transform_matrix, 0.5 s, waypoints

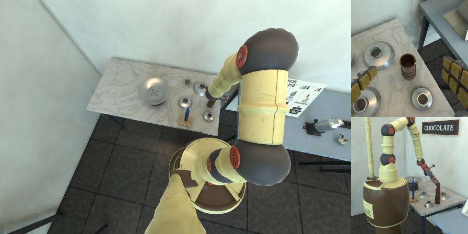R 536 -124 241, 48 -38 -79, -61 -79 1, 132. Camera 34 190 1068, 36 -1 -93, -1 -100 0
matrix: 0.628 -0.614 0.478 0.536 -0.482 -0.789 -0.381 -0.124 0.611 0.009 -0.791 0.241; gripper: 0.132

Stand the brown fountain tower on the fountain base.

matrix: 0.625 -0.614 0.482 0.538 -0.484 -0.789 -0.377 -0.127 0.612 0.003 -0.791 0.236
